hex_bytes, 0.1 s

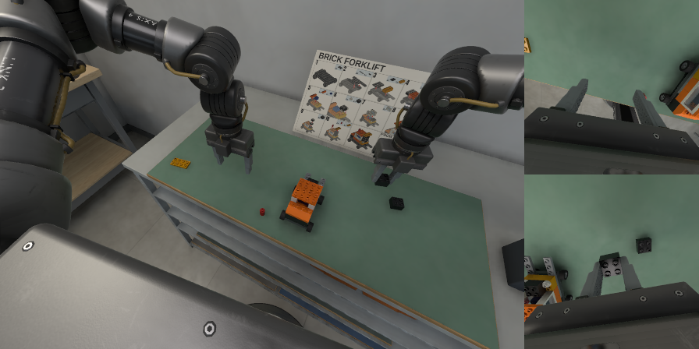R 331 463 353, 1 100 0, 98 0 -19, 30. L -78 450 391, 0 100 0, 92 0 -39, 78. Base. Head 19 52. Camera 584, 0 78 62, 100 0 0

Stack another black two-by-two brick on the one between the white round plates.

7C06EE7B38057F386EFFF8156D58347FE7FF7EB4B2800800800800800
